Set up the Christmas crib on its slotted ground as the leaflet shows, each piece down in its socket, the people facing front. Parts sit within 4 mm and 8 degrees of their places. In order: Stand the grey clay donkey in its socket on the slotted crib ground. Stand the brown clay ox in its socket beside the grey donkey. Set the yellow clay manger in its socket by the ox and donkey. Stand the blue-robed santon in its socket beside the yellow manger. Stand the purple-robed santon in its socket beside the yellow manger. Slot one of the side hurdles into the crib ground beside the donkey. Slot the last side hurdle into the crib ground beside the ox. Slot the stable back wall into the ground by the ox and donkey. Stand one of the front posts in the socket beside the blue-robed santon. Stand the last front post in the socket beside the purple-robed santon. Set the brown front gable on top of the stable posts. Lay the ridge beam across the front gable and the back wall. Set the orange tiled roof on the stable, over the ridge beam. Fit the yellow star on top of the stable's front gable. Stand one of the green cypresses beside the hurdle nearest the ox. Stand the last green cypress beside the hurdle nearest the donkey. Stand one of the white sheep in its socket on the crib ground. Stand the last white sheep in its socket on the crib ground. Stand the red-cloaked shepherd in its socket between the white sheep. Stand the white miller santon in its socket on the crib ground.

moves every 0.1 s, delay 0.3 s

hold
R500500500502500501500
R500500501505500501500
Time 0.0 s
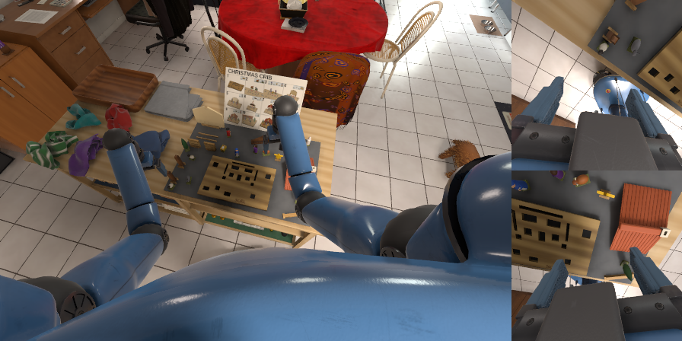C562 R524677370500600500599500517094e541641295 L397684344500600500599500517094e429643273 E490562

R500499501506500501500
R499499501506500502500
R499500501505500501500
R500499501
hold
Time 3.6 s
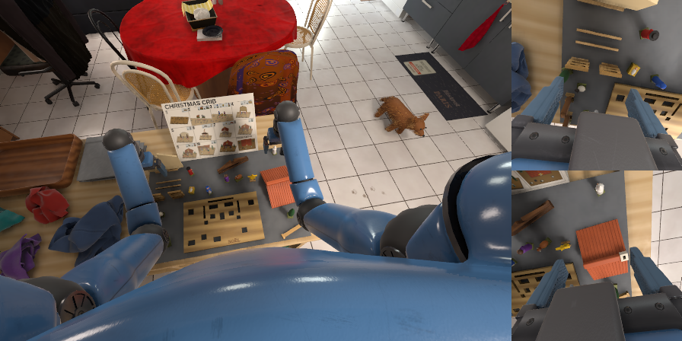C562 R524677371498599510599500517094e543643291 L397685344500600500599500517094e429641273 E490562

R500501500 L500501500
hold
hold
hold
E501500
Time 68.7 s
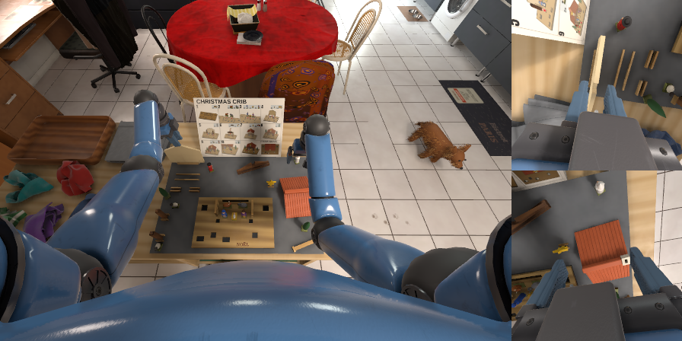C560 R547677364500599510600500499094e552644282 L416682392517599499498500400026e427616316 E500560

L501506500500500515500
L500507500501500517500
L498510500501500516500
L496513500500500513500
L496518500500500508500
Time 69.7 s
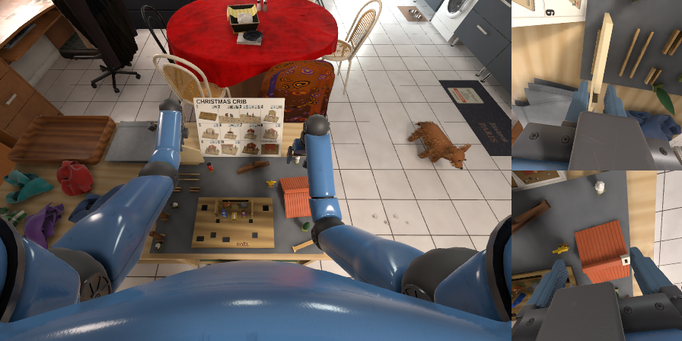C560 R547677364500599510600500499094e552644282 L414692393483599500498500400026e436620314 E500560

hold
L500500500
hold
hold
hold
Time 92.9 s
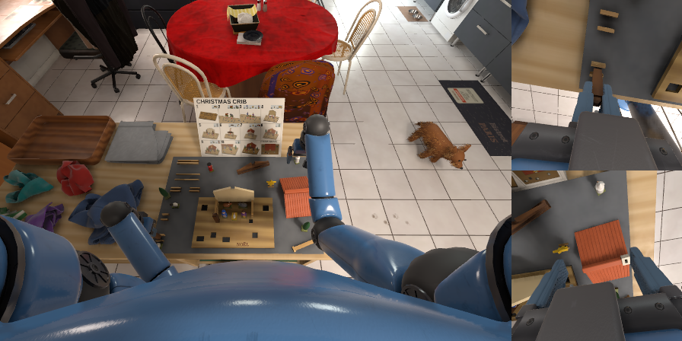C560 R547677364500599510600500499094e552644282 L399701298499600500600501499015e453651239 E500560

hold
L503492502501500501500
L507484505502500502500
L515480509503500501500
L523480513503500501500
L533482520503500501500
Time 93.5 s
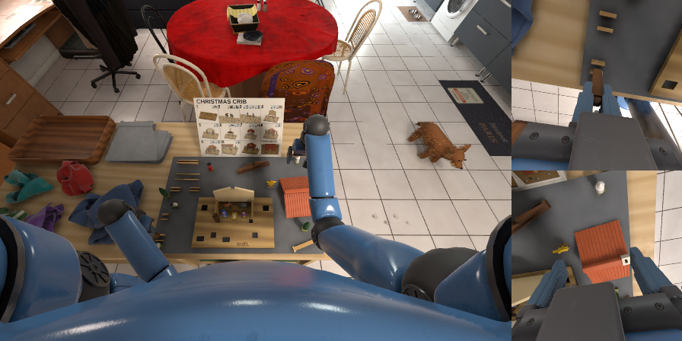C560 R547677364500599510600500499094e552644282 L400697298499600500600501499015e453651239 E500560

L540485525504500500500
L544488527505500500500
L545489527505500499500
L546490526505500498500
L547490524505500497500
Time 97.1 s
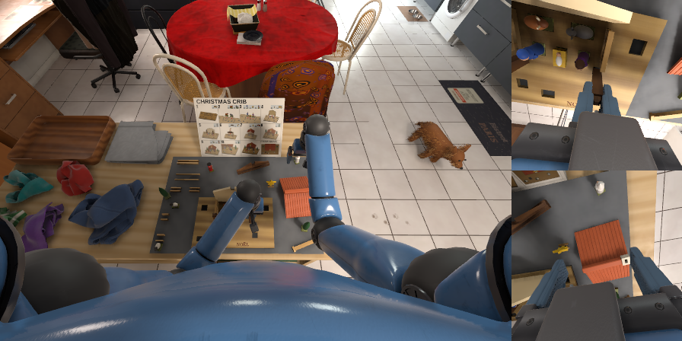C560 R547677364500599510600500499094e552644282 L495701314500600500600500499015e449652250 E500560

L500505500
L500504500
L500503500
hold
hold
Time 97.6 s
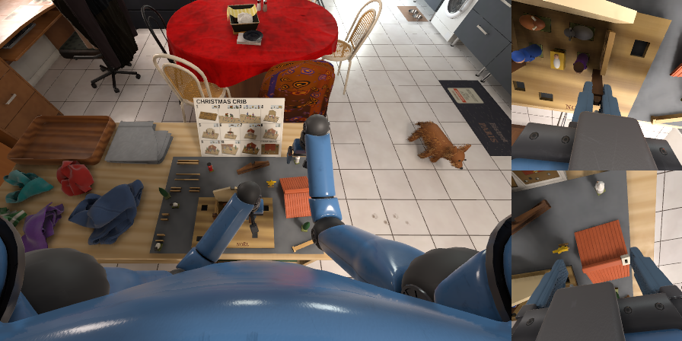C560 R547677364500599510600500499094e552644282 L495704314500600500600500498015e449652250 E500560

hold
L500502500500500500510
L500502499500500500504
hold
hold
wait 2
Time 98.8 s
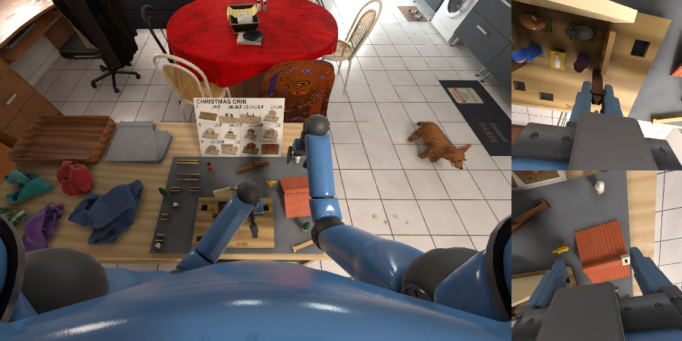C560 R547677364500599510600500499094e552644282 L495703314500600500600500499019e448652250 E500560

L500481515502509500500
L500483526503513499500
L501482539505519499500
L501482548507522499500
L501484551507523498500
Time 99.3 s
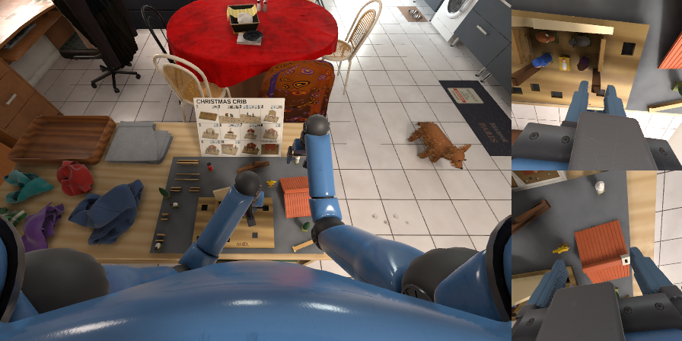C560 R547677364500599511600500499094e552644282 L495691319501600503599500487026e450652253 E500560

L501489550506522497500
L502496549506521497500
L502506548506522497500
L502515546505523496500
L502522545505523495500
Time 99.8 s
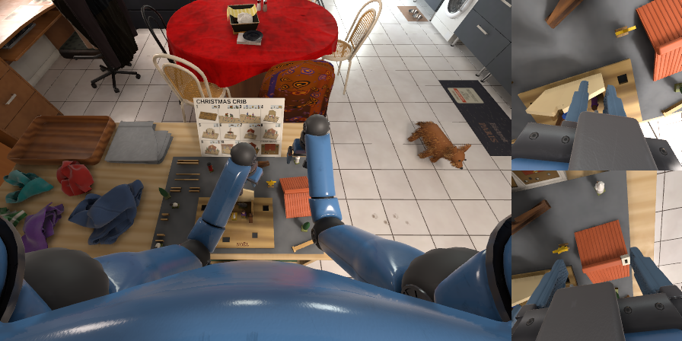C560 R547677364500599510600500499094e552644282 L496683346508599512585499448026e457649268 E500560

L502527543505522495500
L502529539505521495500
L503528536504521495500
L502523531503518495500
L501517523502513496500
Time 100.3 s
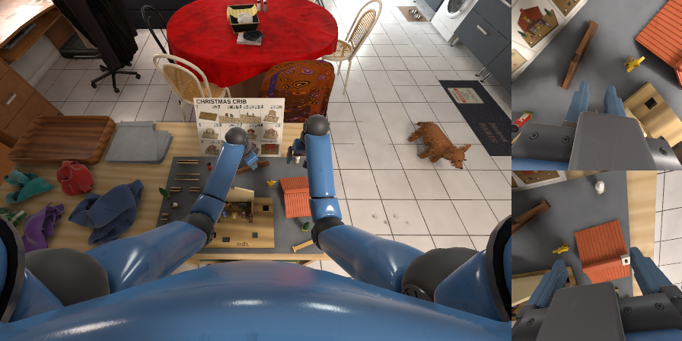C560 R547677364500599511600500499094e552644282 L498694371522596514555499417026e459642285 E500560

L501511513502508497500
L501505504
hold
hold
hold
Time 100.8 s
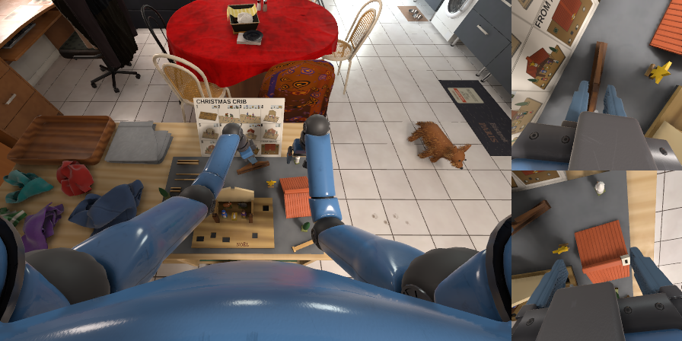C560 R547678364500599510600500499094e552644282 L498704384533594511532499405026e460632301 E500560

hold
L500512500
L500523500500500501500
L500524500
L500520499
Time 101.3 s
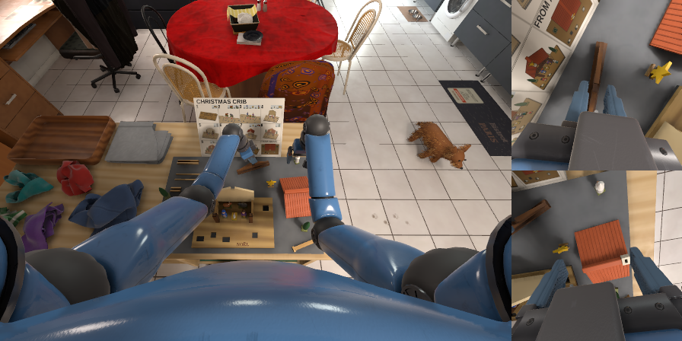C560 R547677364500599510600500499094e552644282 L499705384533594511532500405026e460632302 E500560

L500511499
hold
hold
L500500500500500500474
hold
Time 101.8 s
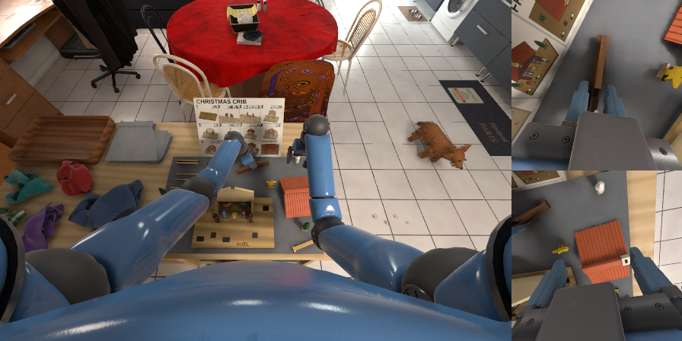C560 R547677364500599510600500499094e552644282 L498715383532594511532500405026e461628306 E500560

hold
hold
hold
hold
hold
hold
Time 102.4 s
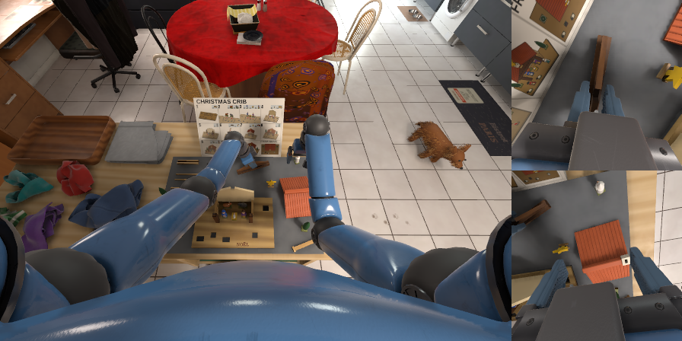C560 R547677364500599510600500499094e552644282 L499715384532594511532500405015e461627306 E500560

L500498500
L500494500
L500488500
L500483499
L500482499
L500488499
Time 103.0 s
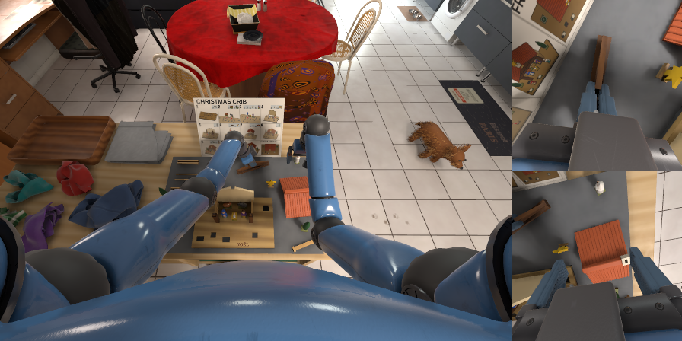C560 R547677364500599510600500499094e552644282 L499714384532594511532500405007e461628305 E500560

hold
hold
hold
L499489496501501500500
L497478490502503499500
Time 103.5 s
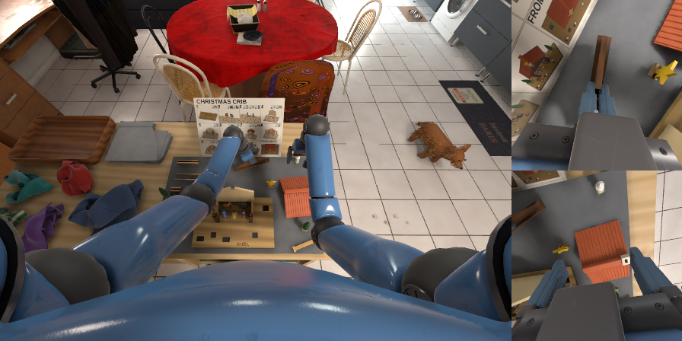C560 R547677364500599510600500499094e552644282 L499707383532594511532500405007e460631302 E500560

L494470479501504499500
L491464470500505500500
L490462465500505500500
L490462463500505500500
L489463462499506500500
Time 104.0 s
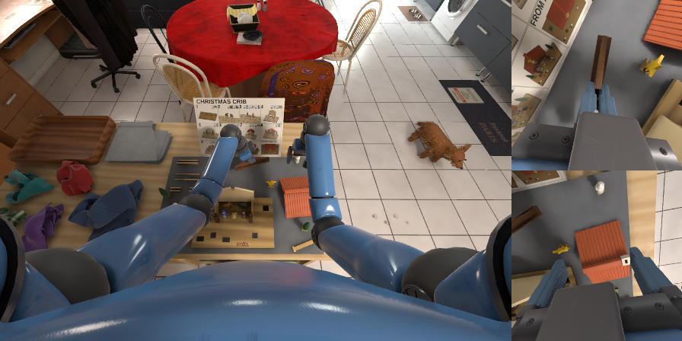C560 R547678364500599510600500499094e552644282 L497699379533594512529502404007e458637294 E500560

L489465462499506500500
L488469460501506500500
L487473457504506499500
L487481453506506499500
L486489451506506499500
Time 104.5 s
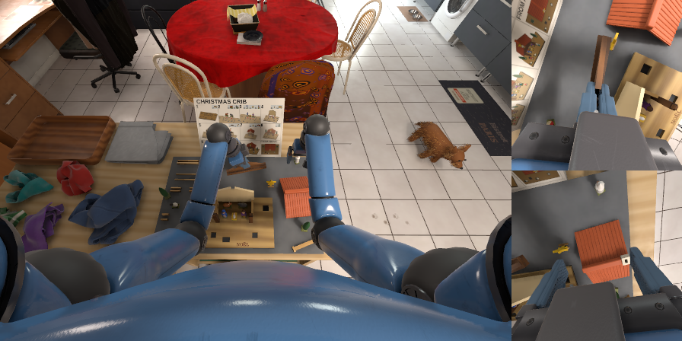C560 R547677364500599510600500499094e552644282 L491678359534594509519503402007e454645279 E500560

L485498450504506500500
L485506450501505501500
L487514455498505501500
L490521463496505501500
L493527474495504501500
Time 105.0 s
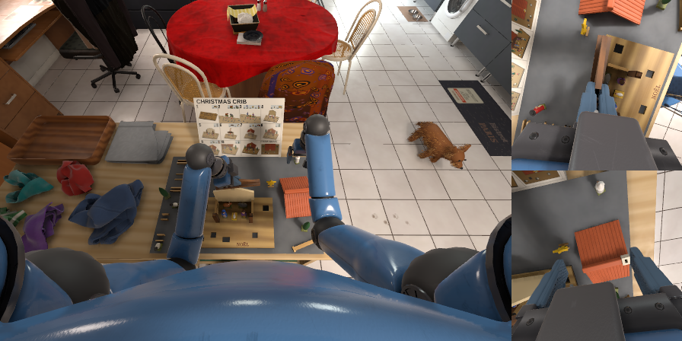C560 R547677364500599510600500499094e552644282 L483670334536592514508512401007e448651255 E500560

L495529484495503501500
L497522491494503501500
L499512496494502501500
L500504499
hold
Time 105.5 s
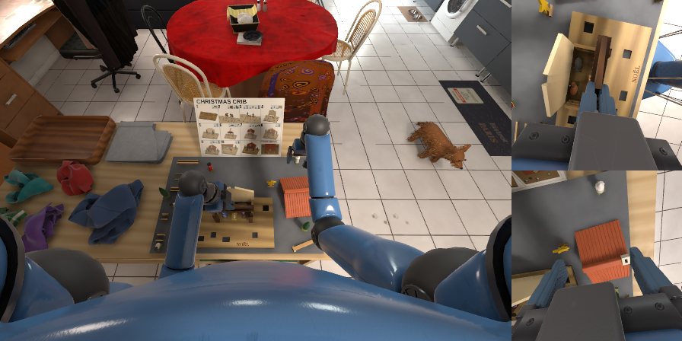C560 R547677364500599510600500499094e552644282 L478682316535594506500506400007e444651238 E500560

hold
hold
L500502499499500501500
L501503498
L501503499
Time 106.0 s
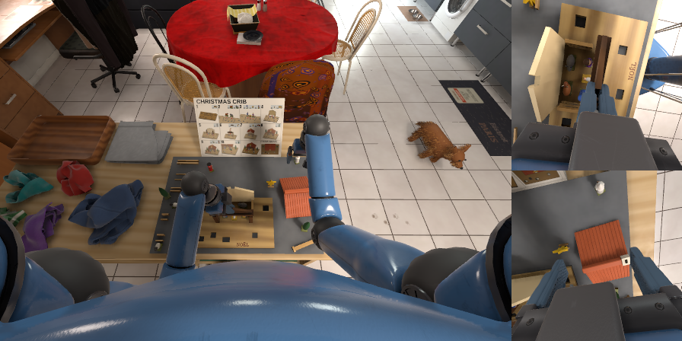C560 R547678364500599510600500499094e552644282 L478685314534594500498500400007e445652239 E500560

L500503499
L500504499
L500505500
L500505500
L500504500
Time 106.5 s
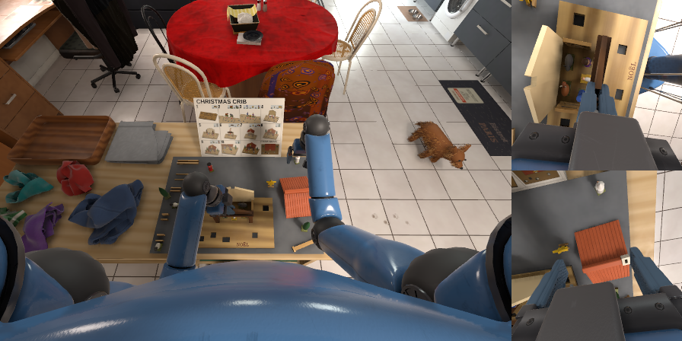C560 R547678364500599510600500499094e552644282 L478686314533594499498500400007e444652238 E500560

L500504500
L500504500
L500503499
hold
hold
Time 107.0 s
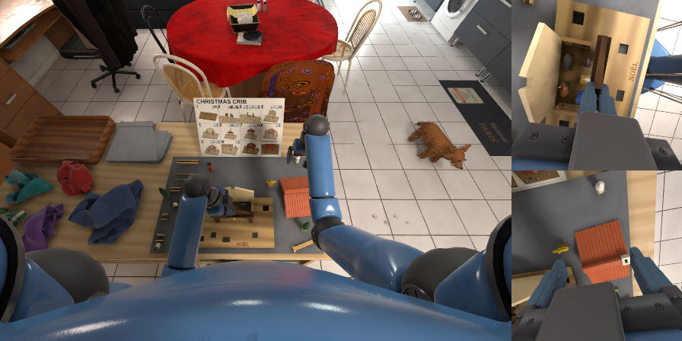C560 R547677364500599510600500499094e552644282 L478689314533594499498500400007e444651238 E500560

L500502500
L500502500500500501510
L500502500500500501505
hold
hold
R500500498500501500460
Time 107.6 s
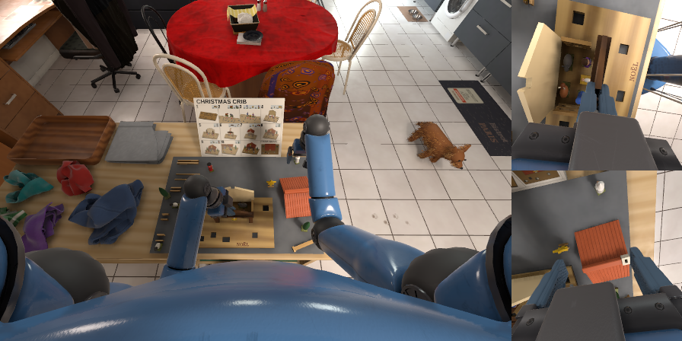C560 R547677364500599510600500499094e552644282 L478690314534594500498500400007e444651238 E500560

R501501488500504500460
R502502475501509500460 L500498500
R503504462501513500500 L500488499
R504505453501516500460 L499479499500499500500
R505505450501518500460 L498479500500497500500
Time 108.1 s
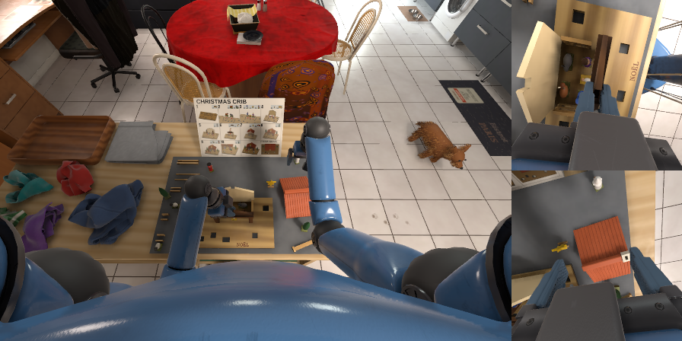C560 R548678360500599511600500494094e552645280 L478690314533594499498500400012e444651237 E500560

R505506449500519499471 L497484501500495500531
R504506449500518499500 L495491503500494501500
R504506449501518500500 L491496505499492501500
R505506448501518500500 L480498508499486502500
R505506448500518499500 L469500513499478504500
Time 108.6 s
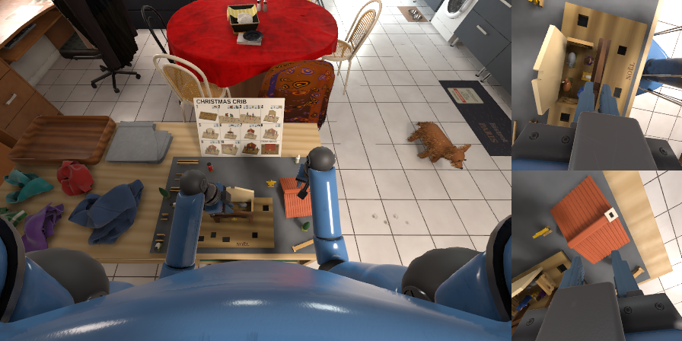C560 R550681334505599512593500462036e553651256 L477681315533594502504500400012e445652239 E500560

R504508450500518499500 L460504517499470505500
R504511453500518499500 L453506519498465506500
R504516459500516499500 L450507520497464506500
R503523466500515500500 L450507520496464505500
R502534475501516500500 L449508520496463505500
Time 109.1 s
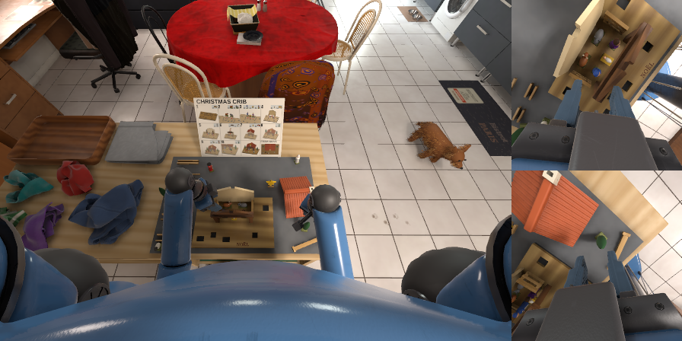C560 R552685306510599511574500433032e556650226 L461682321524596511543499410043e446652240 E500560

R502541482501516499500 L450508519495463505500
R502543490500516499500 L450507518495463504500
R500542496500515500500 L450507518495463503500
R500534499500512500500 L451507518494463502500
R500523500500508499500 L452507518494463501500
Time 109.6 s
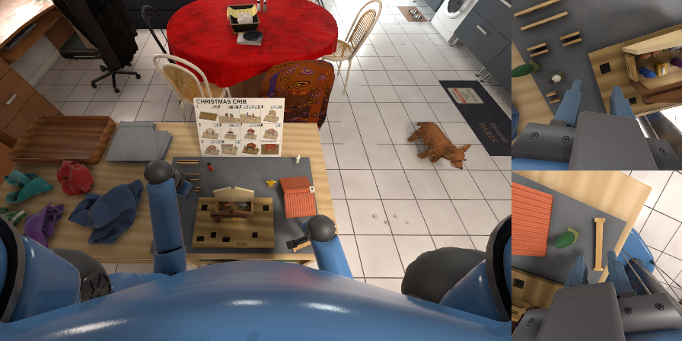C560 R553702290515599508550500413032e562643208 L434686332507599513591499459043e445652248 E500560

R500512500501505499500 L452506517494464500500
L455506515495466499500
L464504512496472499500
L475503509497480500500
L487501505499490500500
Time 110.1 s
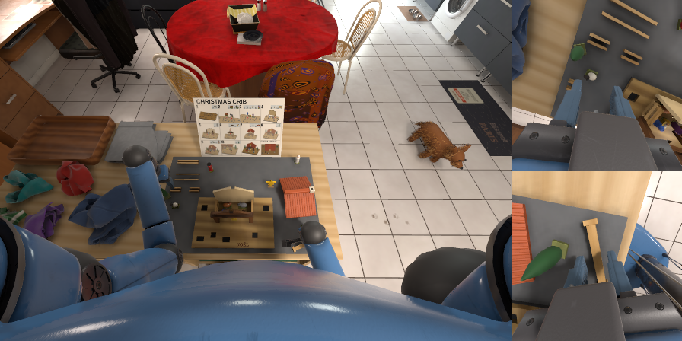C560 R553716290517598506534500406032e563644210 L407690342499600503596500528043e438649266 E500560

L496500502500497500500
hold
hold
R500508501499500501500
R501517502
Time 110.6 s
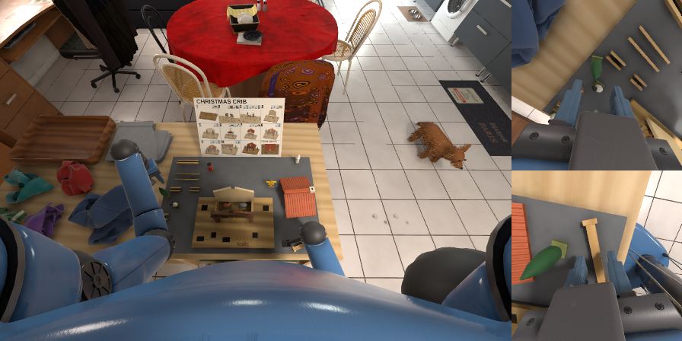C560 R553716290517598506534500406032e563644209 L398691345500600500586500551043e432646275 E500560

R501518502
R500515500
R500508500
hold
hold
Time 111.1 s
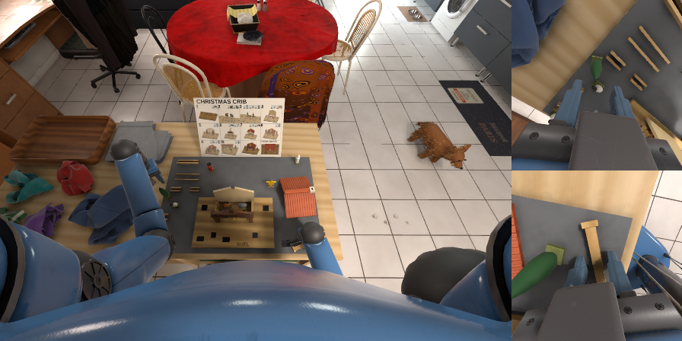C560 R554722290516599505534500406032e561645211 L398691345500600500586500551043e432646275 E500560

R500500499500500500468
hold
hold
R500499500
hold
hold
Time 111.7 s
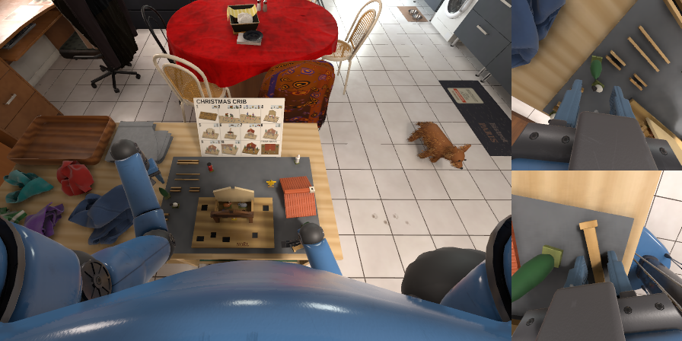C560 R554724290516599505534500406030e561645212 L398691345500600500586500551043e432646275 E500560

R500499500
R500494500
R500488500
R500484500
R500483500
R500489500
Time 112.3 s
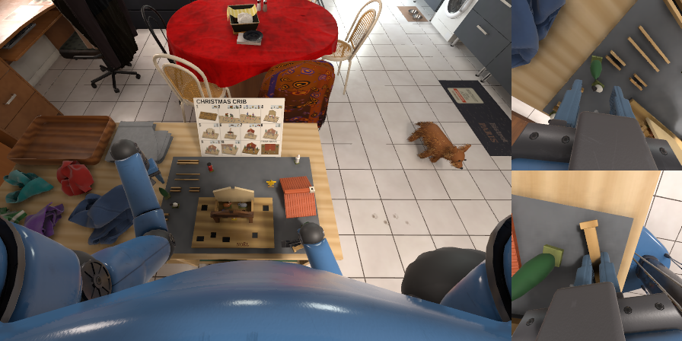C560 R554722290516599505534500406013e561645211 L398691345500600500586500551043e432646275 E500560

hold
hold
hold
R500487500500495500500
R499473501500491500500
